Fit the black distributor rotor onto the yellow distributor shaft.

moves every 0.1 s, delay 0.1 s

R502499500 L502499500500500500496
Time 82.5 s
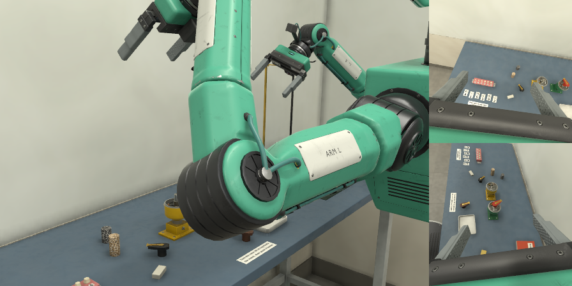C515 R538550601434564461430466563110e643573646 L470518468438567541561508579110e505548381

L501504503500502500500
L501512508500505499497
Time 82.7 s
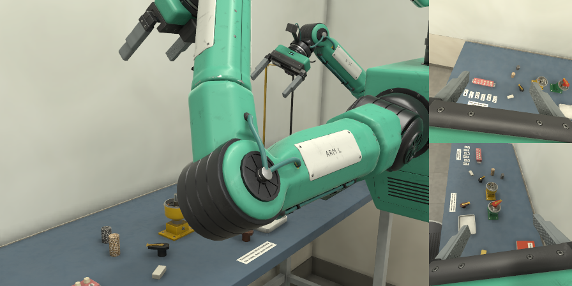C515 R538550601434564461430466563110e643573646 L470519468439567541561508579106e505549381

L500523514499511498500
L499532520498517498497
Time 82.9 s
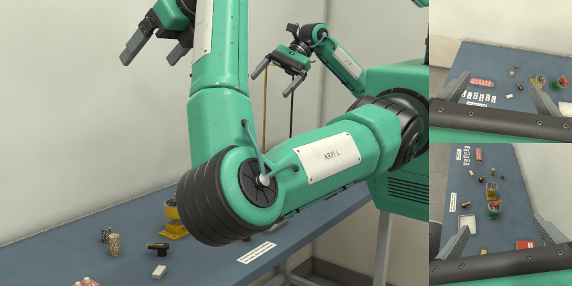C515 R538550601434564461430466563110e643573646 L470522470441568544565507576103e504550381

L499539524498522497500
L499540525498526497496
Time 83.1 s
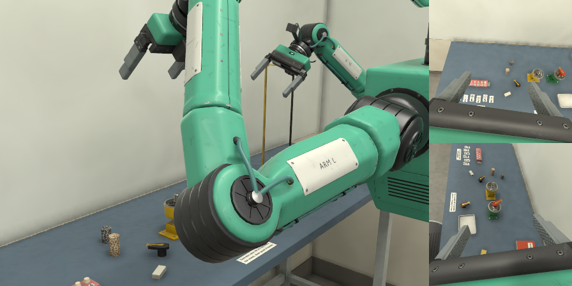C515 R538550601434564461430466563110e643573646 L469532476451570552577507563100e503560383

L500538524497527497500
L501537523496528497496
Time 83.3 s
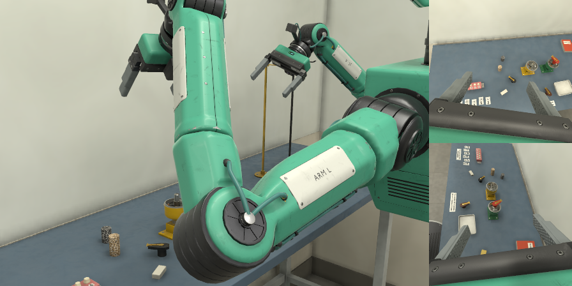C515 R538550601434564461430466563110e643573646 L469540481464572559588506546096e503566385

L501536522496529497500
L501535521496530497497
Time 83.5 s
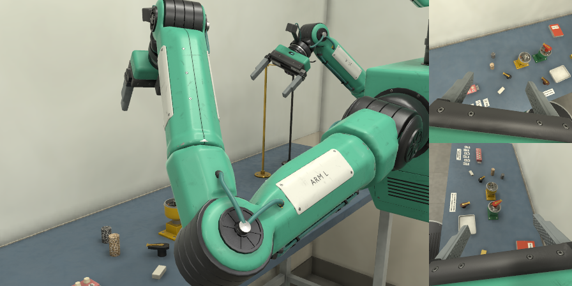C515 R538550601434564461430466563110e643573646 L469548486478575563596505527092e503568386

L500533519495530498500
L501530519495529499500
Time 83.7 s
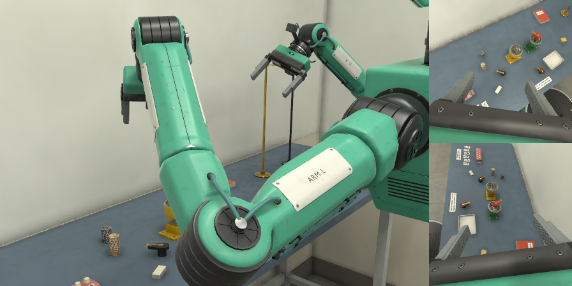C515 R538550601434564461430466563110e643573646 L468555490493577563600504505089e502566385

L502526516496526500496
L502520511497520500500e510410490
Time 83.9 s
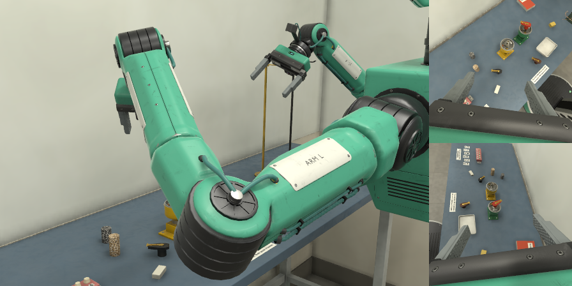C515 R538550601434564461430466563110e643573646 L469561494506579561599504485085e503553383

R502499500 L501515506498516500500e509417499
L502515508498515500500e500437512
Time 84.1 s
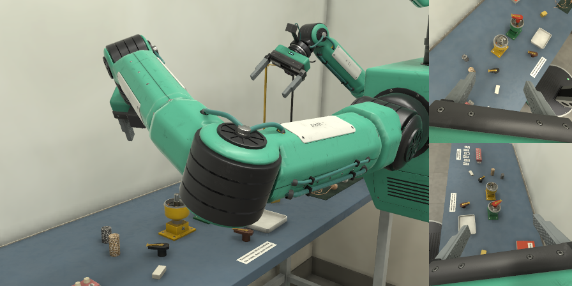C515 R538550601434564461430466563110e643573646 L469565495513580558597503474085e505536382

L500516510498516501497e494447521
L500523513496521501500e487446534
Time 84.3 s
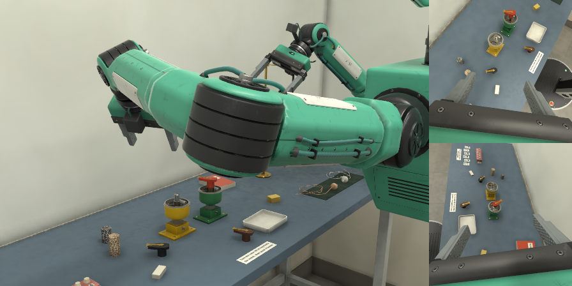C515 R538550601434564461430466563110e643573646 L468569497519581555593503464082e504525386

L500529516496527502496e479452546
L501533519496531502500
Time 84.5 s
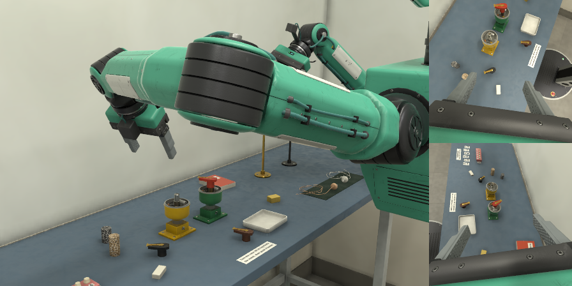C515 R538550601434564461430466563110e643573646 L468575500528583548585502447078e500514395

L501535518496531502496
L500536517496530503500
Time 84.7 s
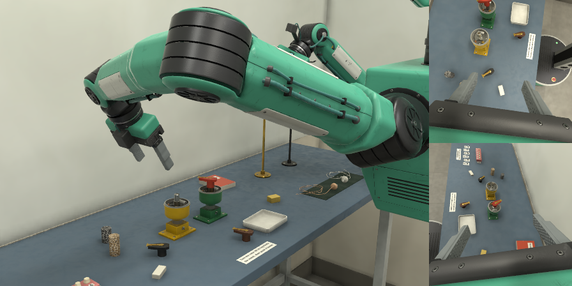C515 R538550602434564461430466563110e643573646 L468582504537585538571501429074e494511406

L499536516497530504497
L499537516497529504500
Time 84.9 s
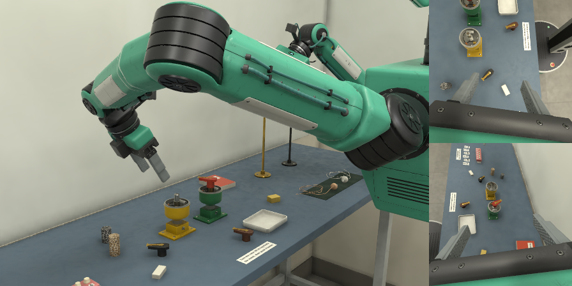C515 R538550602434564461430466563110e643573646 L467590507542587527554501416071e489510416

L499539516498528504496
L499542516498527504500
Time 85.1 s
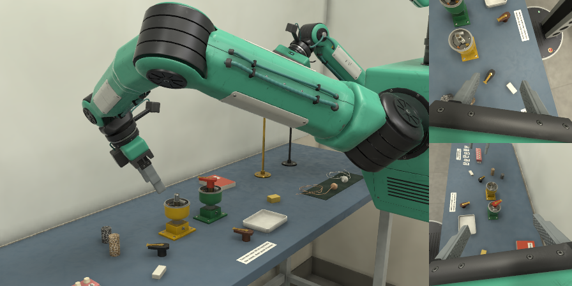C515 R538550602434564461430466563110e643573646 L467598511544588517535501406067e484511427

L499544515499525504497
L499545513499522504500
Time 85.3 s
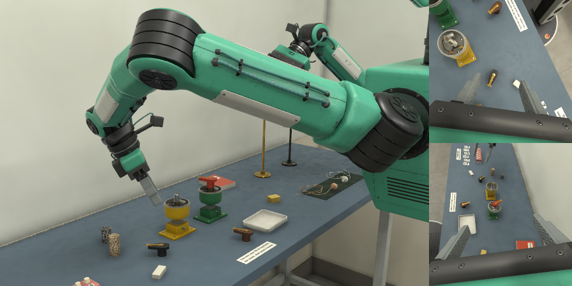C515 R538550602434564461430466563110e643573646 L466608514544589508517500401064e480514437

L499543510500517504496
L499536506500509503500
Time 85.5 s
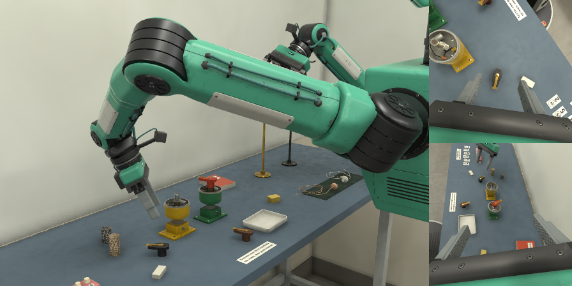C515 R538550602434564461430466563110e643573646 L466617516542591502504500400060e478517444

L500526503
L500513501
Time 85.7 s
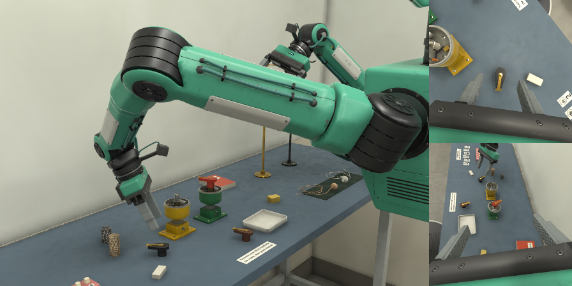C515 R538550602434564461430466563110e643573646 L466623517542591500501500400060e477520447

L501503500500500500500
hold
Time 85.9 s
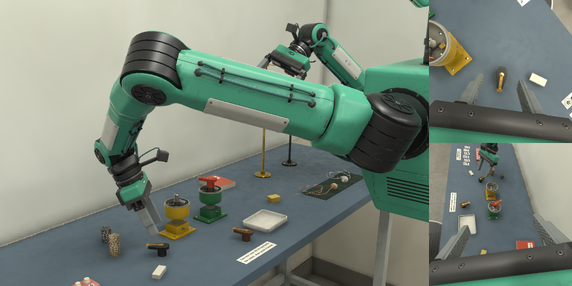C515 R538550601434564461430466563110e643573646 L466624517542591500501500400060e477521448

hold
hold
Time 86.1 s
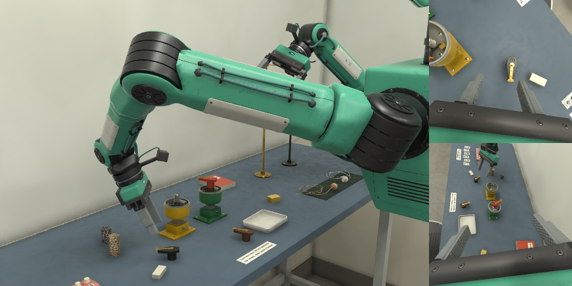C515 R538550602434564461430466563110e643573646 L466624517542591500501500400060e476521448

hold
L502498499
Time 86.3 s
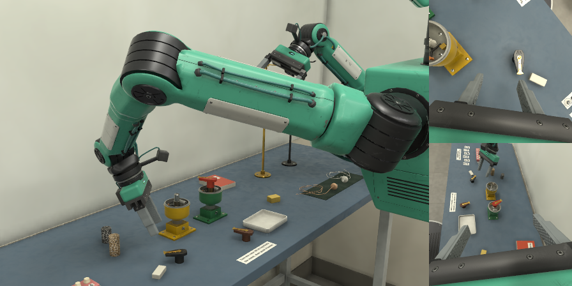C515 R538550602434564461430466563110e643573646 L466624517542591500501500400060e477521448

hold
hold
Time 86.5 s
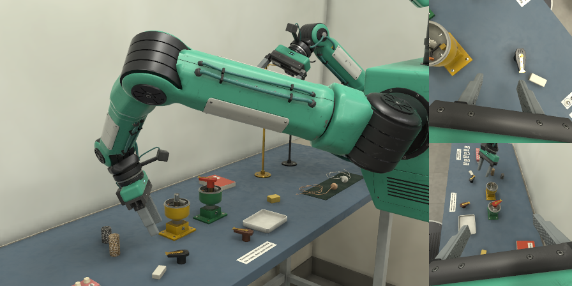C515 R538550602434564461430466563110e643573646 L466624517542591500501500400060e477521448

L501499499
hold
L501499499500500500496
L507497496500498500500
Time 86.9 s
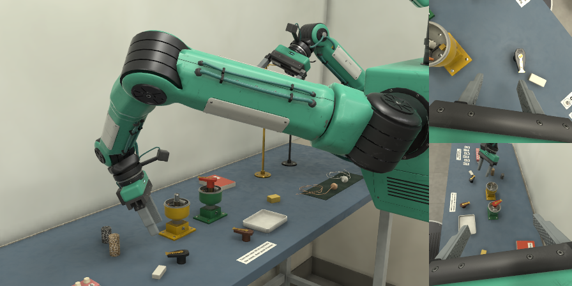C515 R538550602434564461430466563110e643573646 L466624517542591500501500400060e477521448

L515494492500495500493
L526490486501490499500
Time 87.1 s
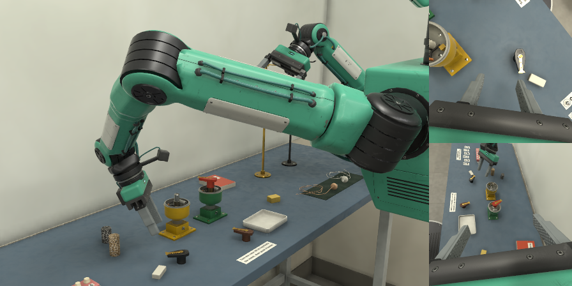C515 R538550602434564461430466563110e643573646 L468624516542591501503500400051e477519445

L535486480501485497496
L535486480501485497500
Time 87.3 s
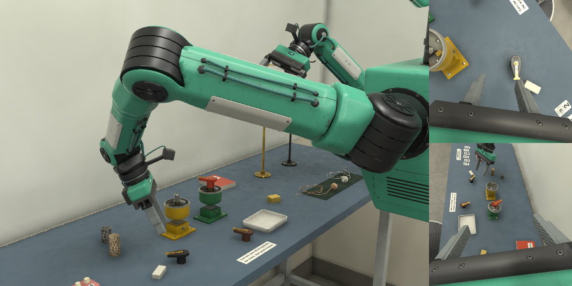C515 R538550602434564460430466563110e643573646 L474622513542590505511500401047e479517437

L528489484500489498500
L518494491500493499500
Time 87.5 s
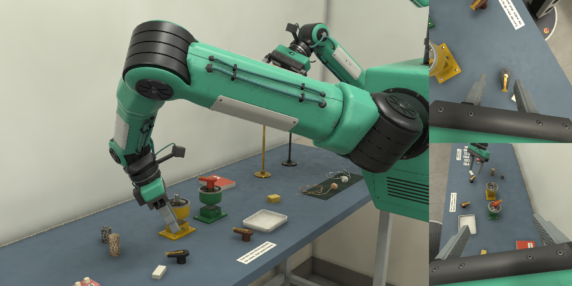C515 R538549601434564461430466563110e643573646 L481619509543590510522501402047e481515430

hold
hold
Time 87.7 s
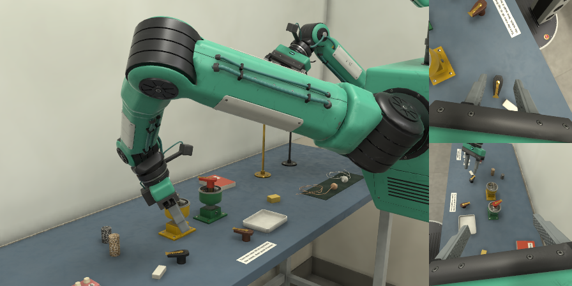C515 R538550601434564461430466563110e643573646 L484618508543589512526501403047e482515428

hold
hold
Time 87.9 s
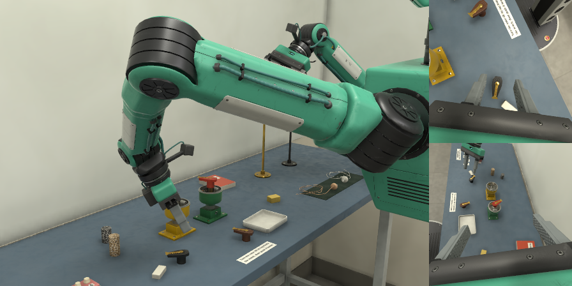C515 R538550602434564461430466563110e643573646 L483618508544589512526500403047e482515428

hold
Re497502500 L501502499e499504503
R501498500e495504501 L501507499e499509503
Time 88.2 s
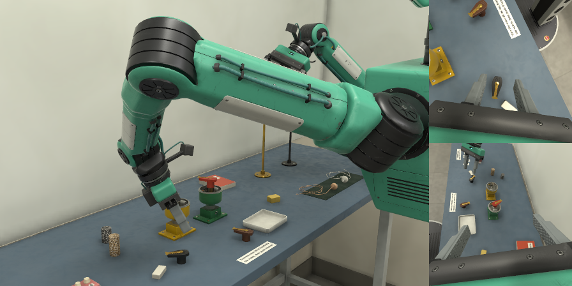C515 R538550601434564461430466563110e643573646 L483618508544589512526500403047e482515428

Re493506501 L501512500e499514503
Re492507501 L501514500e499517503
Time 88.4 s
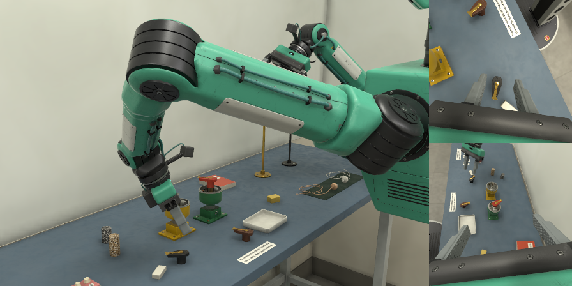C515 R538550602434564461430466563110e641574647 L483620508544589512526500403047e482518428

Re491508501 L501516500e499519503
Re491509501 L501518499e499520502
